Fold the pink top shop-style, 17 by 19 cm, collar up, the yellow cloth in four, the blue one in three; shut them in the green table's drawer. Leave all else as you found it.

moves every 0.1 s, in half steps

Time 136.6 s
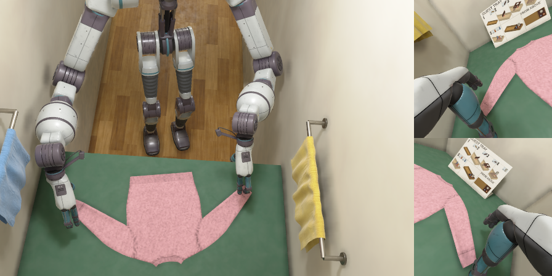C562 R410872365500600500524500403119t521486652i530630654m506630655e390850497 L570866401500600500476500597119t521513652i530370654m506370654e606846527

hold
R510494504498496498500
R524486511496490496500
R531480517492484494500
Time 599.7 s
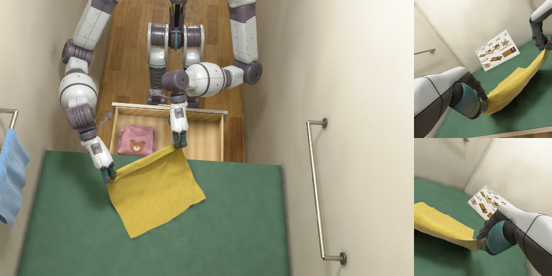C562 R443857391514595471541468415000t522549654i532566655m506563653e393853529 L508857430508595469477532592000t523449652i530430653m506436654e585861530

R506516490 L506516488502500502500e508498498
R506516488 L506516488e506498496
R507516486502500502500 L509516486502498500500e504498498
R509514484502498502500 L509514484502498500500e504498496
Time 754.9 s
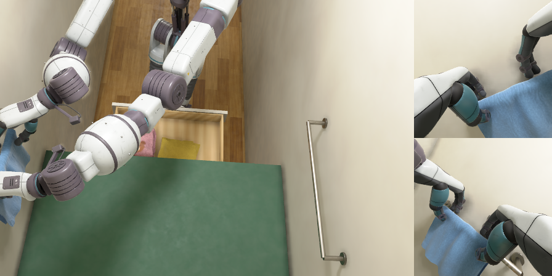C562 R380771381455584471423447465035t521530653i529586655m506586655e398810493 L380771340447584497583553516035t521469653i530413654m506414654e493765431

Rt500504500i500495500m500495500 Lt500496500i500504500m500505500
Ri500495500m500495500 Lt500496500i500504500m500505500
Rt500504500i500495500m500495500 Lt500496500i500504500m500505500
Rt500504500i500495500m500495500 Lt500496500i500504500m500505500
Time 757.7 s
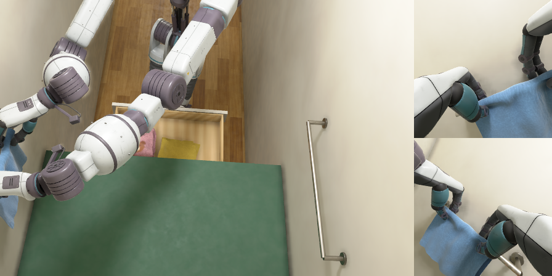C562 R380770381455584470423447466013t523541654i529579655m506570656e398810493 L379771340447584497583553516011t520460654i530432656m506426655e493765431

hold
hold
hold
hold
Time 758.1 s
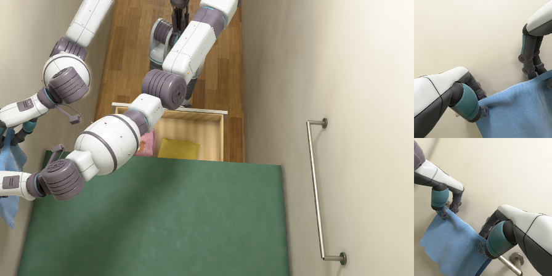C562 R380770381455584470423447466013t523541654i529579655m506570656e398810493 L379771340447584497583553516011t520460654i530432656m506426655e493765431

hold
hold
R502500500 L504498498
R504498500 L504496498
R504494500 L506492498
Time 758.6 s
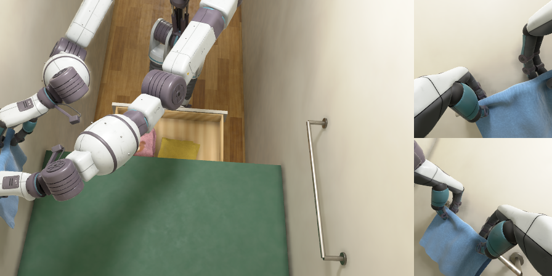C562 R380770381455584471423447466013t523541654i529579655m506570656e398810493 L379771340447585497583553516011t520461654i530432656m506426655e493765431

R506492502
R506492502500500500500 L508490498
R506492502 L510488500
R506492504 L512486500
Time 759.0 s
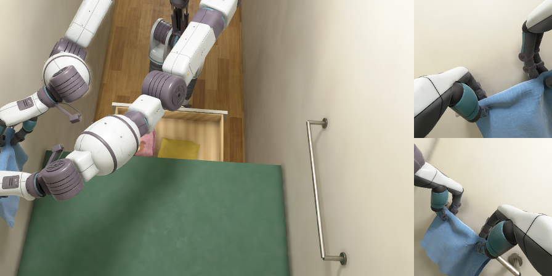C562 R381769381455584470422447466011t524541654i529575654m506569656e398809492 L380771340447585497583553516012t520461654i530432656m506426655e493766431

R506494504t498515495 L512484498
R504498504 L512482498
R502500504t498512496e494496502 L512484500
R502502502 L512486498m500508497
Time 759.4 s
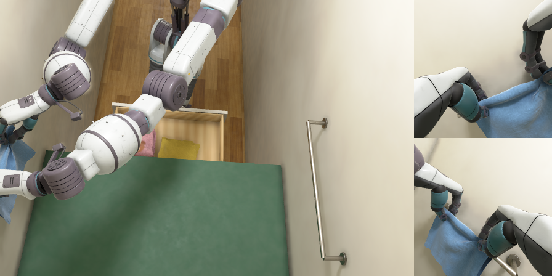C562 R382767382455584470423447466000t524549652i529571653m506566654e398808492 L380769340447585497583553516014t519462654i530431656m506425656e494766431

R504500502 L512488498
R504500502 L508494498i499514495
R502500500 L502504498
R500498500 L500502498
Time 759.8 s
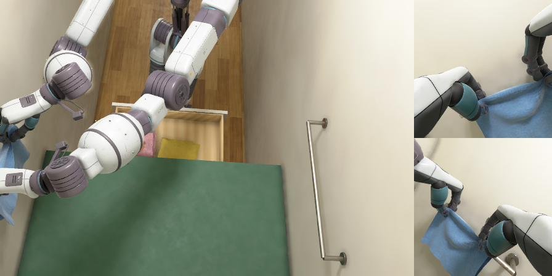C562 R383767382455584471423447466000t524550652i529571653m506566654e398808492 L383767340446584497583554516000t521454652i529436655m506431653e495765431

R500494500t499504499i500499500m500497499 L502500498
R502492500t499505499 L504498498
R504492502t499506498i500497499m500497499 L504496498m500502499
R504492502t499507498i500496499m500496499 L504494500
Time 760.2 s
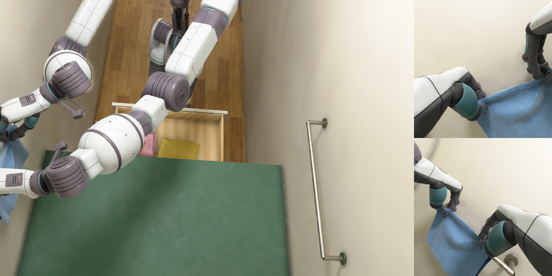C562 R383766383455584471422447466000t524550652i529572654m506565654e398808491 L383767340447584497583553516000t521454652i529436655m506432653e495766430

R502492502 L502492500
R502494502 L502492500m500501500
R502496502i500495498m501496498 L502494500
R504496502t499508497 L504496500
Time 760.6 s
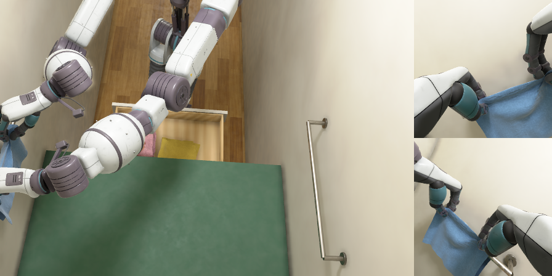C562 R383765383455584471422447466000t524550652i529572654m505564654e398807491 L383765340447584497583553516000t521454652i529436655m506433653e496766430

R504494502 L504496500t502490497
Ri500495499
hold
L500500500
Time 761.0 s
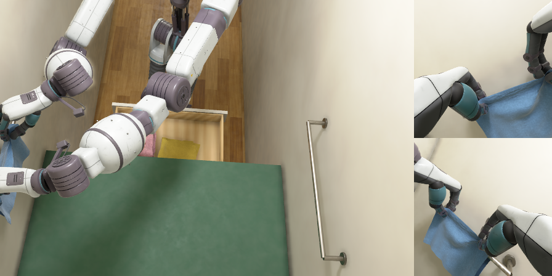C562 R384764383455584471423447466000t524550652i530572654m506564654e398807490 L384765340447584497583553516000t521454652i529436655m506433653e496766430

hold
hold
hold
hold
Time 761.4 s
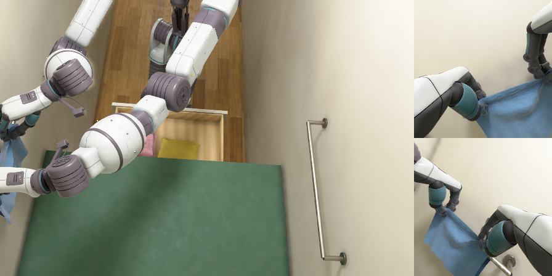C562 R384764383455584471423447466000t524550652i530572654m506564654e398807490 L384765340447584497583553516000t521454652i529436655m506433653e496766430

R502500500 L502498500
hold
hold
hold
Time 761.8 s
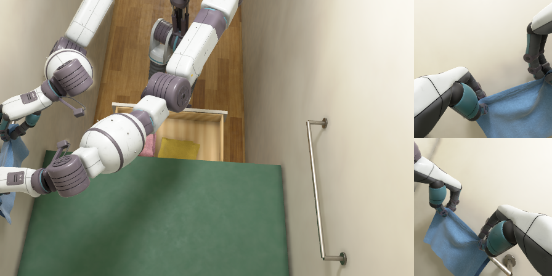C562 R384764383455584471423447466000t524550652i530572654m506564654e398807490 L384764340447584497583553516000t521454652i529436655m506433653e497766430

hold
hold
hold
R500498500t500514495i500491497m500494498 Lt502484495i500514495m500503499
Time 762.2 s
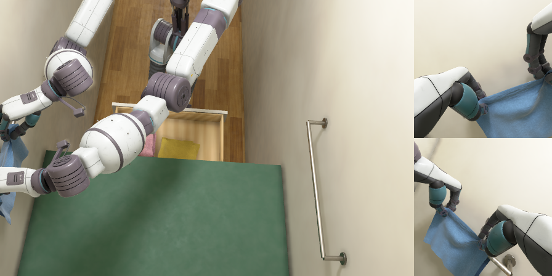C562 R384764383455584471423447466000t524550652i530571654m506564654e398807490 L384764340447584497583553516000t521454652i529436655m506433653e497766430

R502492500500500502500t501520492i500487495m500492496 L502494500498500502500t503477492i499518493m500505498
R504488500498500504500t501521492 L504486500498500504500t503477491i499518492
R506484500498500506500i499486495m501492496 L506484500500500506500t504476491i499519492m500505498
R506484502498500506500t500521491 L506484498500500506500
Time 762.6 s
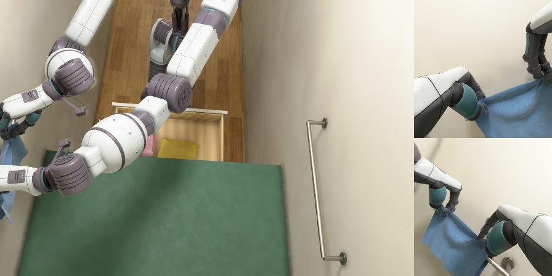C562 R385761383453583470424444466000t524551652i530571654m505563654e398806490 L385762340444583496582555515000t519454652i527436655m506435653e497767429

R508482502498500506500 L508482498500500506500
R508482500498500506500 L508480500500502508500t506475491i503520492m501505498
R508478500496502508500 L510480498498502508500
R510478500496502508500 L512476498498500508500
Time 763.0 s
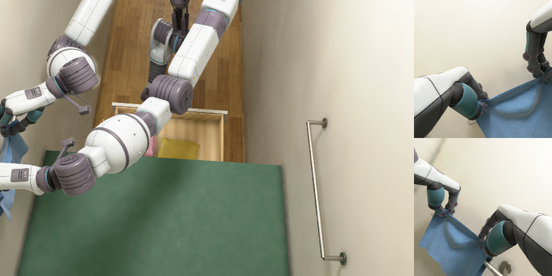C562 R386757383449580468427440468000t524551652i529572654m506563654e398805489 L386758340440580496579560514000t521453653i534438655m506435653e499769429

R514474501496500508500 L514472501500500510500m500506497
R516472501498500510500e494484496 L516472501500500510500
R518470501498500510500e494482494 L516470501498502510500
R518468501496502510500e500484492 L518468499498502510500
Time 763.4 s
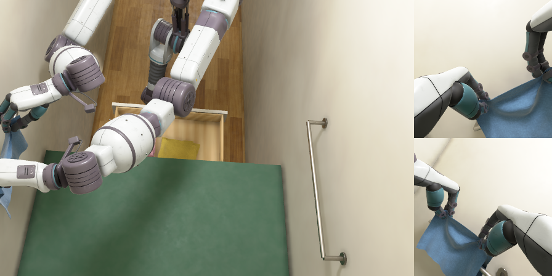C562 R390750383443574466431434470000t524551652i529572654m506563654e398801488 L390750340434575495574566513000t522453653i535439654m506435653e501771429

R522472501496502508500e504486490 L522470499500502510500
R524470501496502508500 L526470499500502510500
R528466501498502508500 L530468499498500510500
R534466501498500508500 L536464499498500510500
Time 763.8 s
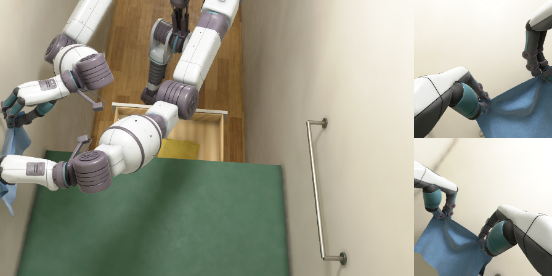C562 R395743383438570465435429473000t524551652i529572654m506563654e399798485 L395743340429570494569572512000t522453653i535439654m506435653e504774428

R540464504498500508500 L542464502500500508500
R542464504496500508500 L546464502500500508500
R544468502496500508500 L550468500500500508500e534516491
R544474502498500506500 L552472500500498508500e538518492
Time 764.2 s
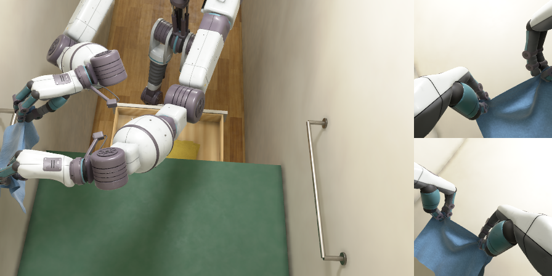C562 R404736384434565463439424475000t524551652i529572654m506563654e403794482 L405736341425566493565575512000t522453653i535439654m506435653e510777426

R544480504500500504500 L552480502e536522495
R544484504 L552486502
R540496504500498502500 L550498502500498502500
R536500503 L546500504
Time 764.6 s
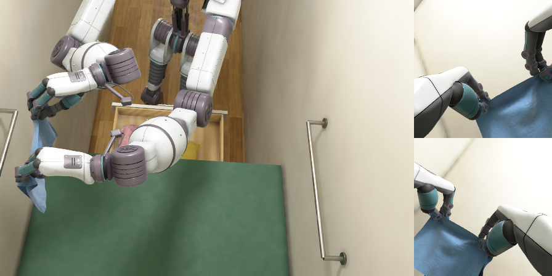C562 R413733384433564462441423475000t524551652i529572654m506563654e407792479 L416733342423564492563577513000t522453653i536439654m506435653e518782425

R532504505500498500500e510498496 L544504504500496500500
R530504505500496498500 L544504502500496498500
R528504505500494498500 L544506504500496498500
R526510505502494498500 L542508506500496498500
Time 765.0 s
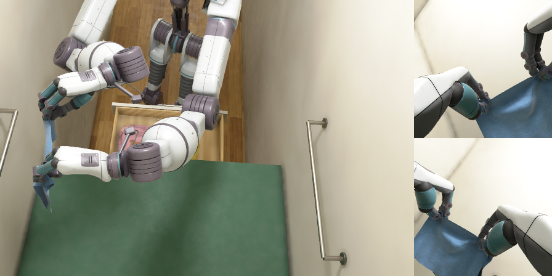C562 R420734385435564460441424473000t524551652i529572654m506563654e409792478 L425734343424564489563576514000t522453653i536439654m506435653e525788426

R524510505502496498500 L540510506502494498500
R522510505502496498500 L536512503502494498500
R518510503502494498500 L534512501500496498500
R516512503500494496500 L530514503500496496500
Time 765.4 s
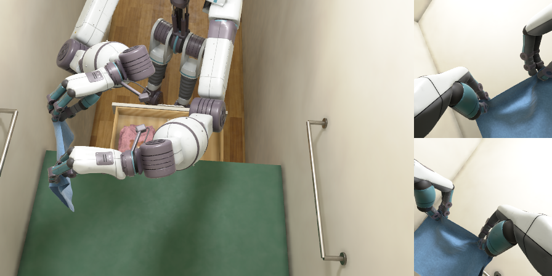C562 R424737386437566458441425469000t524551652i529572654m506563654e412794478 L433737344426566486563575517000t522453653i536439655m506435653e531793426

R514512505500496496500 L526512503500496496500
R512512504502496498500 L524514505502496498500
R510514502502496498500e492500502 L522514503502496498500
R510514502502496498500e486494501 L520512501500496496500
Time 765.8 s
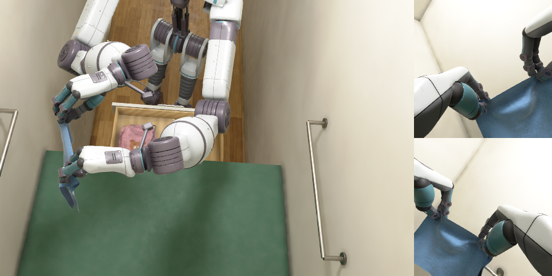C562 R427739386440567457441426467000t524551652i529572654m506563654e412796479 L438739345428567484564574520000t522453653i536439655m506435653e536797427

R508510502502496498500e492498502 L518512501
R506510502502498496500e500504502 L516512503502498498500
R506512502500498496500 L514512503502498498500
R506510502500498498500 L514508501500498498500
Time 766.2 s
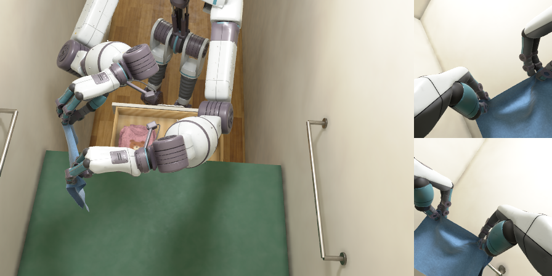C562 R429742386442569456440428465000t524551652i529572654m506563654e411797479 L441742346429568483565573522000t522453653i536439655m506435653e539799428

hold
hold
R498500502 L500502498
hold
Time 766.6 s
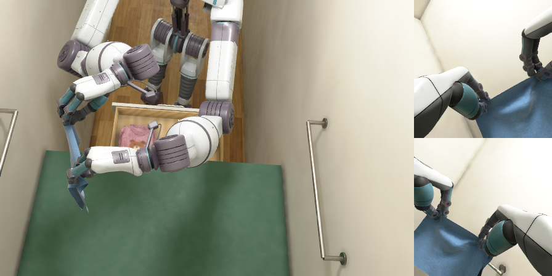C562 R430742387443569456440428465000t524551652i529572654m506563654e412797479 L442742346429569483565573522000t522453653i536439655m506435653e540800428

hold
hold
hold
hold
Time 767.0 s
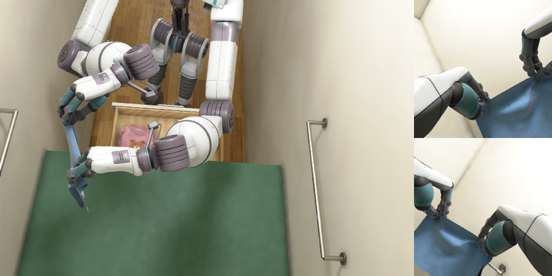C562 R430742387443569456440428465000t524551652i529572654m506563654e412797479 L442742346429569483565573522000t522453653i536439655m506435653e540800428

hold
hold
hold
hold
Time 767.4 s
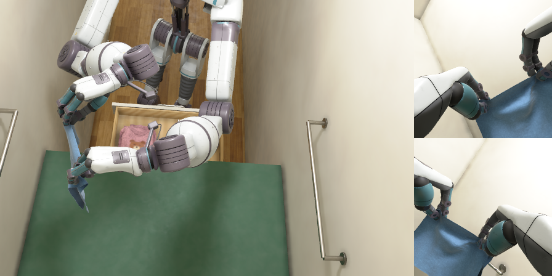C562 R430742387443569456440428465000t524551652i529572654m506563654e412797479 L442742346429569483565573522000t522453653i536439655m506435653e540800428

B500500502
B499500511
B498500526
B497501541
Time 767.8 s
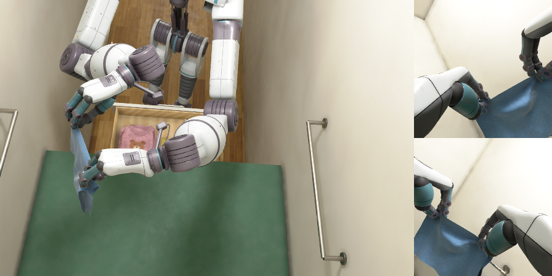C562 R435742384444569454441428463000t524551652i529572654m506563654e415797477 L449742344430569481565572524000t522453653i536439655m506435653e545800430

B496501554
B496501564
B495501569
B495501569
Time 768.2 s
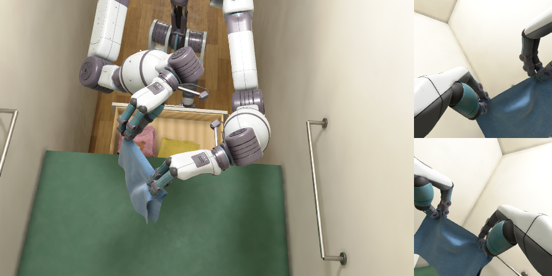C562 R471742377454569444449428453000t524551652i529572654m506563654e433797464 L492742340435569468559573536000t522453653i536439655m506435653e570800442

B495501564
B496501557
B497501546
B498501532
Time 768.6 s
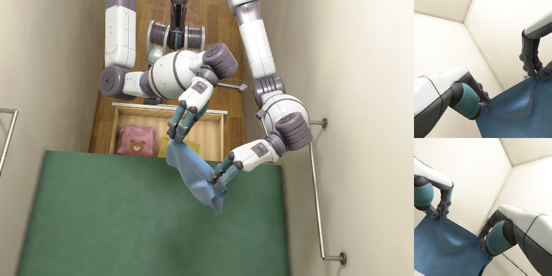C562 R507742378465569437459428444000t524551652i529572654m506563654e452797456 L535742345442568456551573546000t522453653i536439655m506435653e590800458

B499500515
hold
hold
hold
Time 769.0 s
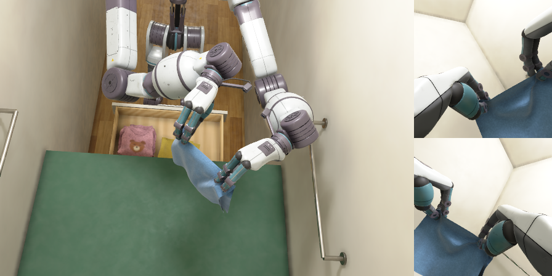C562 R509742377466569436460428444000t524551652i529572654m506563654e455797455 L537742345442569456551572547000t522453653i536439655m506435653e593800461

hold
hold
hold
hold
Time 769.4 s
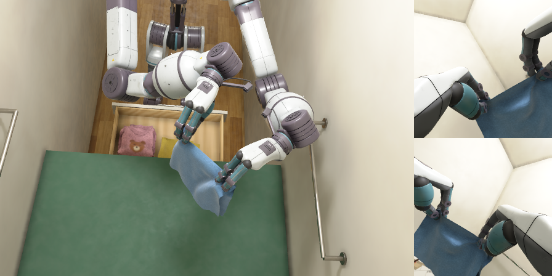C562 R510742378466569436460428444000t524551652i529572654m506563654e455797455 L538742345442569456551573547000t522453653i536439655m506435653e593800461

hold
R498500500 L498500500
hold
hold
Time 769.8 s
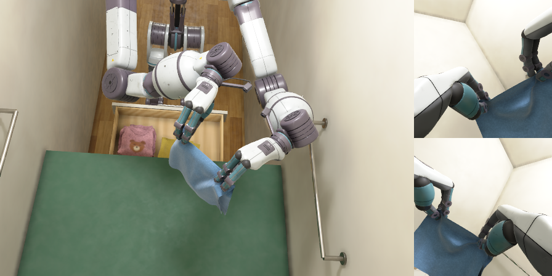C562 R509742377466569436460428444000t524551652i529572654m506563654e455797455 L537742345442569456551572547000t522453653i536439655m506435653e593800461

hold
hold
hold
hold
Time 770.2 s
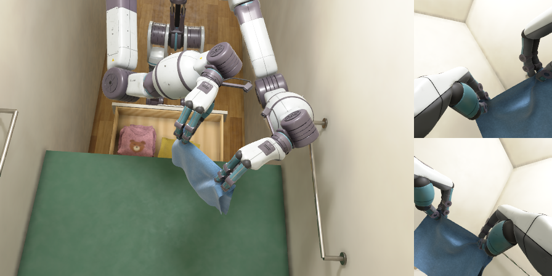C562 R509742377466569436460428444000t524551652i529572654m506563654e455797455 L537742345442569456551572547000t522453653i536439655m506435653e593800461

hold
hold
hold
hold
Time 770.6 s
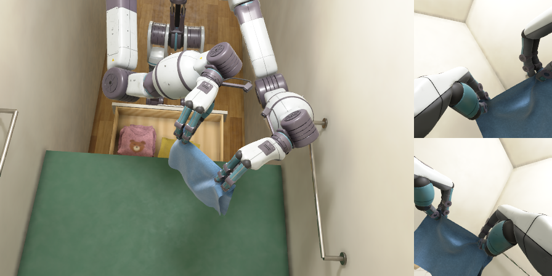C562 R510742378466569436460428444000t524551652i529572654m506563654e455797455 L537742345442569456551573547000t522453653i536439655m506435653e593800461

hold
hold
hold
hold
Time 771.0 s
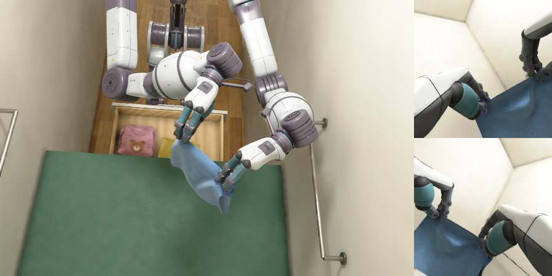C562 R509742377466569436460428444000t524551652i529572654m506563654e455797455 L537742345442569456551572547000t522453653i536439655m506435653e593800461

hold
hold
hold
hold
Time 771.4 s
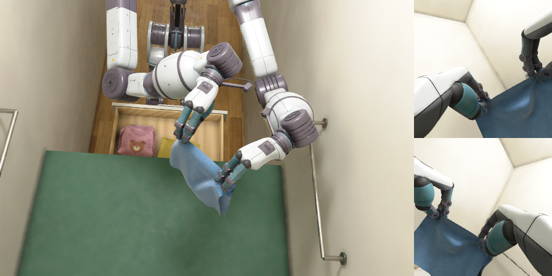C562 R509742378466569436460428444000t524551652i529572654m506563654e455797455 L537742345442569456551572547000t522453653i536439655m506435653e593800461

hold
hold
hold
hold
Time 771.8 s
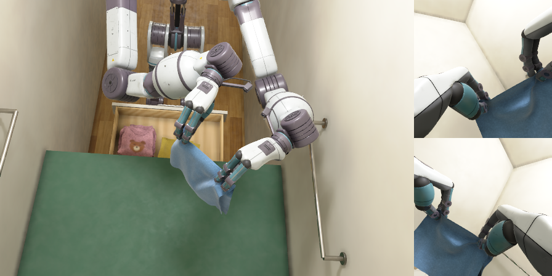C562 R509742378466569436460428444000t524551652i529572654m506563654e455797455 L537742345442569456551572547000t522453653i536439655m506435653e593800461

hold
hold
hold
hold
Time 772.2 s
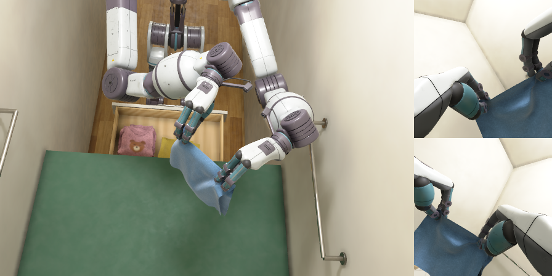C562 R509742378466569436460428444000t524551652i529572654m506563654e455797455 L537742345442569456551572547000t522453653i536439655m506435653e593800461

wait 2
R494504496500498500500 L498506496
R490510492502496498500 L496510494502496498500
R486516489504496498500 L494516494
R484518487504496498500 L494516494502496496500
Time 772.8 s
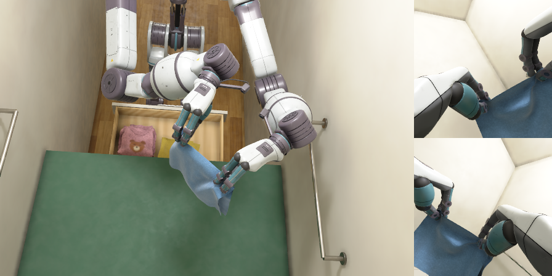C562 R508744376468570436461429442000t524551652i529572654m506563654e453799455 L537744345444570455550572548000t522453653i536439655m506435653e593800461

R483522485504494498500 L494522492504494496500
R481526481504492496500 L494524490504492496500
R479532479506492496500 L490530490504492496500
R475536475506490496500 L488536488506492494500
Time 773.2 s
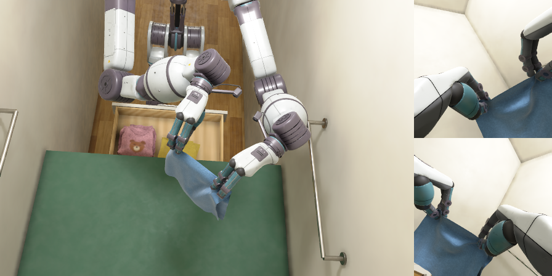C562 R505749373472572437462431438000t524551652i529572654m506563654e450803457 L535749343448572455550569552000t522453653i536439655m506435653e593802462

R471544471508488496500e463528515 L489544486506490492500
R467550467510486496500e459528516 L487550485506490492500
R465558465510486494500e459532518 L483556483508488492500
R464562461510484494500 L483562481510486492500
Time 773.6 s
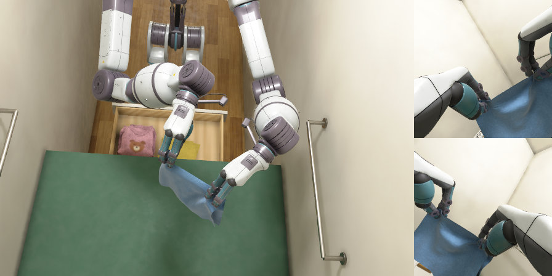C562 R500759366479577440466437430000t524551652i529572654m506563654e442809460 L533759340455577455549564559000t522452652i536439655m506435653e592805463

R462570456512482494500e451530522 L483566481510486492500
R460574452514482495500e423506513 L481572479512484492500
R460580450514480495500e412494510 L479576479512484490500
R458584448514480495500e427506517 L477584479512484490500
